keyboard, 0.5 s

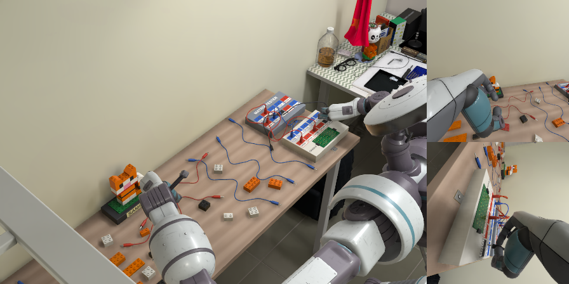R 447 1481 1762, -31 58 75, -94 -11 -31, 0, tips 25 44 133, 28 69 136, 9 56 79. L -149 1283 1153, 38 82 43, 74 1 -67, 6, tips 24 -39 133, 26 -78 135, 8 -54 92. Camera 1560, -1 68 73, 100 1 0

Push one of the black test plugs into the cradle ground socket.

R> d3 f1 w5 i8 j1 L> x1
